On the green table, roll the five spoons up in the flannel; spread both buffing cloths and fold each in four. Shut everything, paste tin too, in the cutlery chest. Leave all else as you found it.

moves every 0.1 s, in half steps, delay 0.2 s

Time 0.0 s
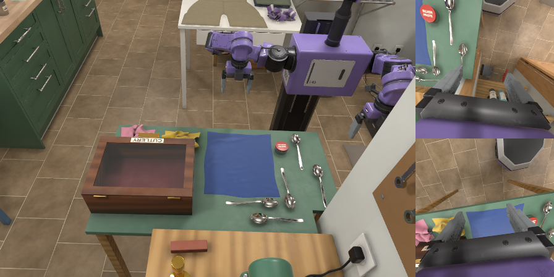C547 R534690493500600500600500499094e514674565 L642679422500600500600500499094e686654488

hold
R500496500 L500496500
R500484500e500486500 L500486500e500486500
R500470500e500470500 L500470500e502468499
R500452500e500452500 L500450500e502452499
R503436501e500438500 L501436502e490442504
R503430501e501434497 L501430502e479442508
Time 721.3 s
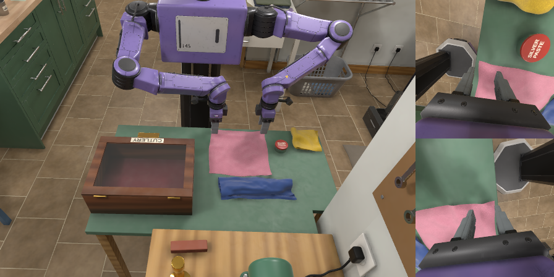C547 R514724472499600500499500600044e433648462 L566724474500600500501500400046e630636517

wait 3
R502506499 L499506498
R502512499499498498500 L501512497500502500500
R504520500499496498500 L501520494500504500500
R506526498499494498503 L502528492
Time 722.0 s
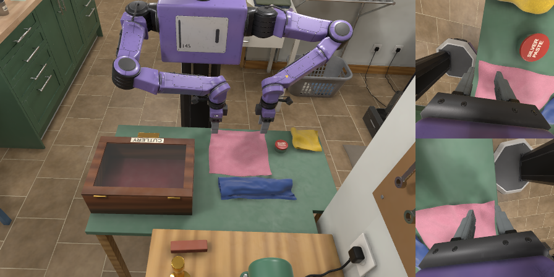C547 R514724472499600500499500600044e433649462 L566724474500600500501500400046e630636517

R507530500 L501530490500504500500
R506530498500494500500 L502530489500504500500
R504526500e503520505 L501526490
R503520498 L500520493
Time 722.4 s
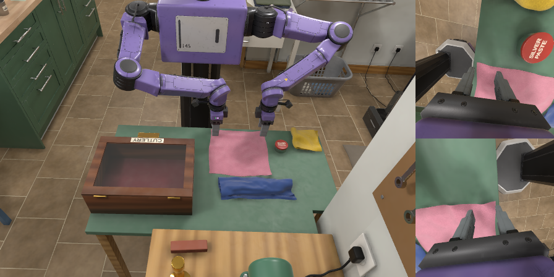C547 R515728472500600500496500600047e435651462 L567728472500600500499500400046e629636513

R502512499499498498500 L500512496500502500500
hold
hold
hold
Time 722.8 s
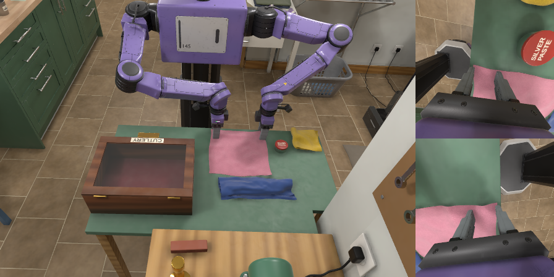C547 R515731471500600500495500600047e435653463 L567731471500600500497500400046e629636511

hold
R500502500 L500502500
R500504500 L500504500
R500506500
R500506500 L500506500
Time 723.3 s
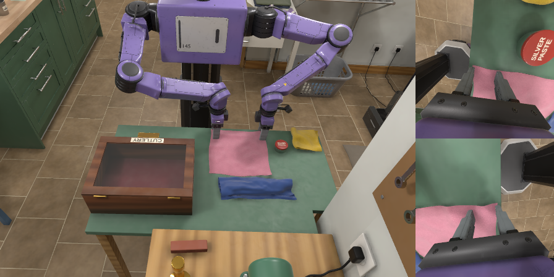C547 R515731472500600500494500600047e435653463 L567731471500600500497500400046e629636511

R500506500500500500497 L500506500
L500506500
L500508500
L500506500
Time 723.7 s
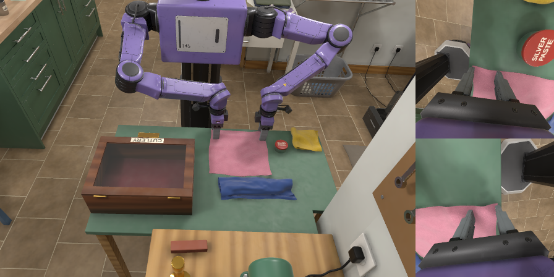C547 R515732472501600500494500600044e435653463 L567732471500600500497500400046e629636511

R500504500500500500497 L500506500501500502496
R501504497 L500504500
R500504496500500500497 L501504497501500502496
hold
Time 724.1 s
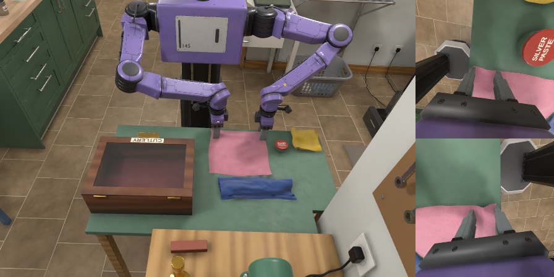C547 R515732472501600500494500600042e435653463 L567732471500600500497500400042e629637511

R500506496500500500496 L501504497500500500496
R500506493 L501504494
R500504493500500500496 L501504494500500500496
hold
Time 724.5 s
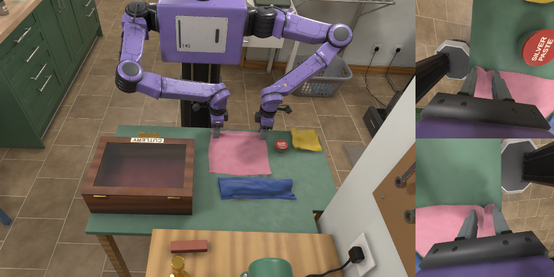C547 R515732471501600500494500600035e435653463 L567732471500600500497500400034e629637511

R498504494500500500496 L501506494500500500496
hold
R500506496500500500496 L501504494502500499497
R500506493
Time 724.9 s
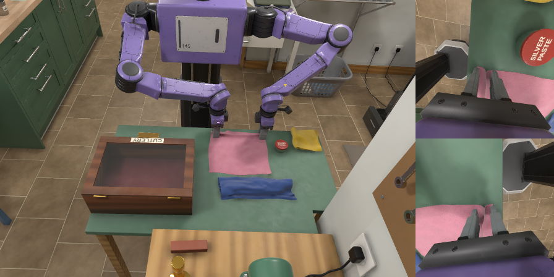C547 R515732471501600500494500600027e435653463 L567732470500600500497500400026e628636510

R500506493500500500496 L501504494500500500495
L501504494
R500504493500500500496 L501506494500500500497
L501506494
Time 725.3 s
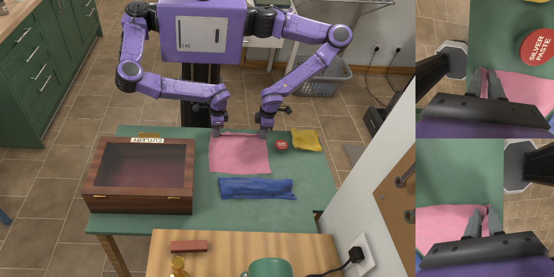C547 R515732470501600500494500600019e435653463 L567732470500600500496500400019e628636510

R500506493501502502496 L501504494500500500496
L500504493
R500506493500500500497 L501506494500500500497
L501506494
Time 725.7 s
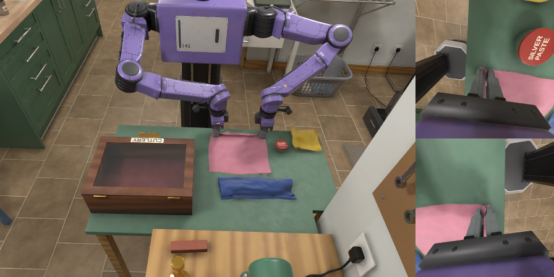C547 R516732470500600500495500600012e435653463 L567732469500600500496500400012e628636510

R498504494500500500495 L501506494500500500495
L503504493500500500495
R498506494 L501504494
R500506496
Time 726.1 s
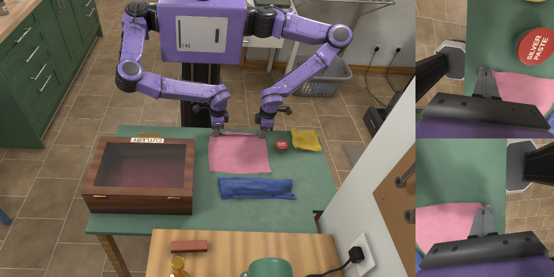C547 R516732469501600500495500600003e435653463 L567732469500600500496500400002e628636509

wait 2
R498498497 L502496496
R500488496 L501488494
R499476491 L501474490500498500500
R500462488 L500462488
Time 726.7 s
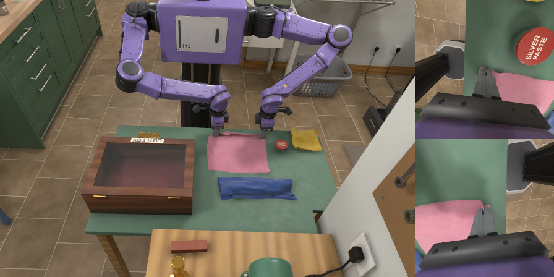C547 R516732469500600500495500600003e435653463 L567732468500600500496500400002e628636509

R499456487501500502500e494476494 L499454484502498499500
R498454482502500503500e497478495 L499452479504500500500
R498456475506500506500 L499454472509500499500
R497456466510500508500 L498458468512500500500
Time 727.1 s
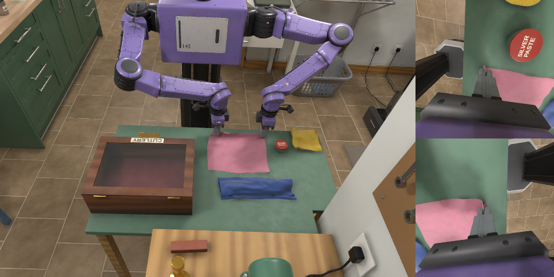C547 R515726467500600500495500600003e434649462 L567726466500600500497500400002e628635510

R497462462511500510500 L498464463516498499500
R498468459514502510500 L498470459517498501500
R496476457515502512500 L498476456519498500500
R497480454515502512500 L496480453521498499500
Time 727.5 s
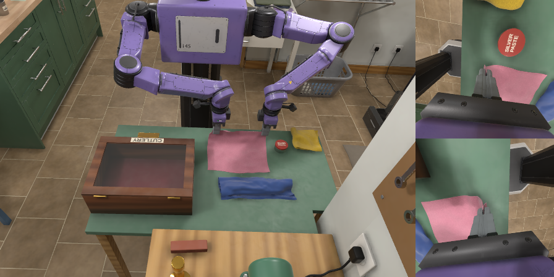C547 R515719462496600505495495600003e436645461 L567719461500600507498507400002e627632505

R498486452515500512500e529496501 L497486450521498499500
R497490450515500512500e530502502 L496490448521498499500
R497498450515500512500 L497498450522498500500
R497504450515500512500 L497504450522500500500
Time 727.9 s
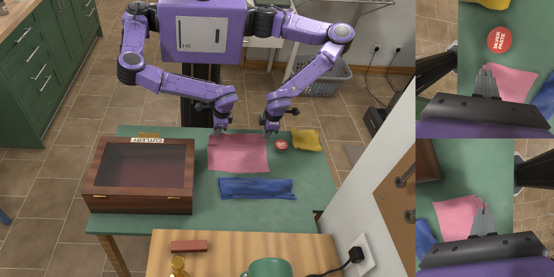C547 R515716455489599513496487599003e440643461 L566716454500598518499518402002e622629496

R496510453515500512500 L498510452520498502500
R496516453514500510500 L496514453519500500500e457512444
R497520454514500508500 L497520454519498500500
R496526457513500506500 L496524457519498500500
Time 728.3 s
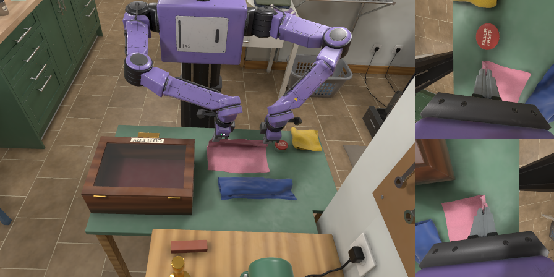C547 R514717447483596521497478598003e447645462 L566717446500596529499529404002e616629486

R496532460513500506500 L497532462519498500500
R496536464512502504500 L496536464516498499500
R496538472511502502500 L498538471514500500500
R498536478508502502500 L499536477512500500500
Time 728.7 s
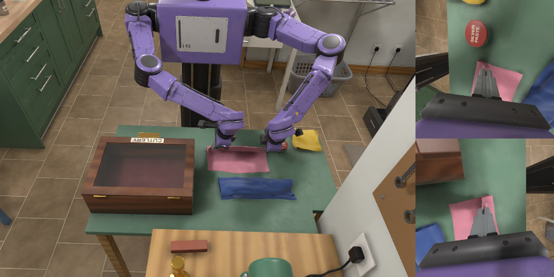C547 R514721440479594529498470595003e456648464 L565721439500592540500540408002e608633478

R498532485507500500500 L499532484509500499500
R498524489 L498524489506500498500
R498516494 L498516494504500500500
R501508497500500500500
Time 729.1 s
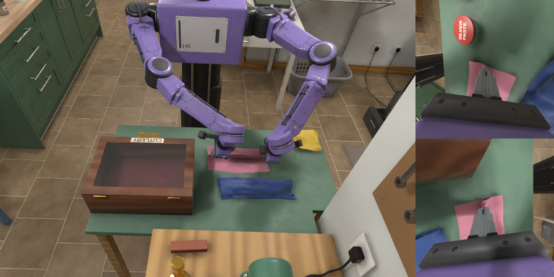C547 R513727436479592534500465594003e463652468 L565727435500589546500546411002e602637473

hold
hold
hold
hold
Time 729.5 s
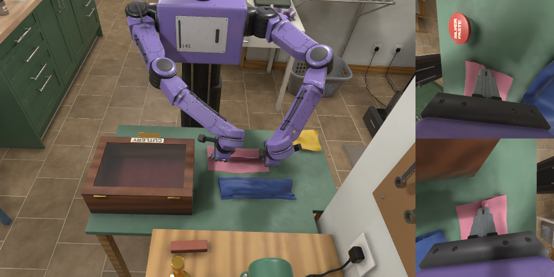C547 R514728436479591535499465593003e464653468 L565728435500588547500547412002e601637472

R499500498496500500505 L500500500494500499505
R498498497491500501512 L501500497487500499512
R498498494483500499500e466494484 L500500496477500501500
R497496492477500501511 L500500493469500500511
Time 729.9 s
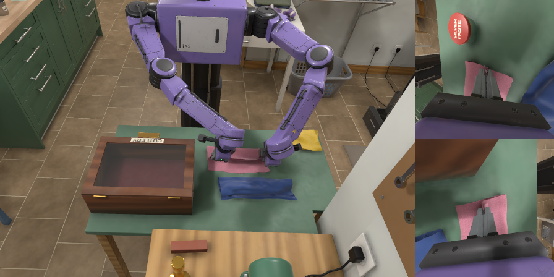C547 R513728435479592533499466594015e463652468 L565728435500589545501545411014e602637473

R499496491471500499500 L500498493462500500500e546488539
R499498491468500499511 L499498491458500501511
R498500489468502499500 L499500491455500500500
R499502491468500499510 L499500491455500500510
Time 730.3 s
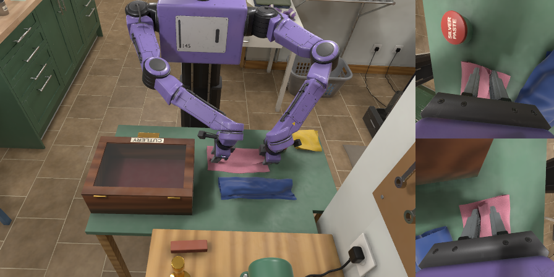C547 R513728434479596520500480598037e457650465 L565728434500596528501528404036e608635478

R501500490467500500500e474486488 L498500494455500500500
R500500493467500500509e475488490 L498498494458500501509
R501500497467500500500 L497500499460500500500
R499500503467500500504 L498500504462500500504
